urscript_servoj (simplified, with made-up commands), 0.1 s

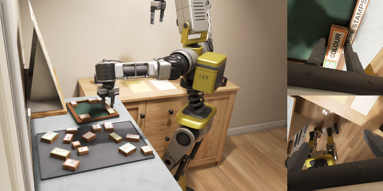R joints -24 140 54 85 -45 107 -144, 386 -254 451, 0 0 -100, 0 -100 0, 110. L joints 91 52 -111 111 -97 70 30, 399 221 36, 0 0 -100, -51 -86 0, 39. Torso joints 453. Base. Camera -419 1330 756, 43 -80 -42, -86 -50 7
right: servoj([-0.4231, 2.4449, 0.9451, 1.4769, -0.7861, 1.8734, -2.5152])
right: rq_move(0)
left: servoj([1.5869, 0.9153, -1.9441, 1.9447, -1.6994, 1.2295, 0.5160])
left: rq_move(165)
set_torso([0.453])
set_base([0.000, 0.000, 0.0000])

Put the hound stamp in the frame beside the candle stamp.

left: servoj([1.6009, 0.9211, -1.9356, 1.9542, -1.6871, 1.2457, 0.5149])
left: rq_move(151)
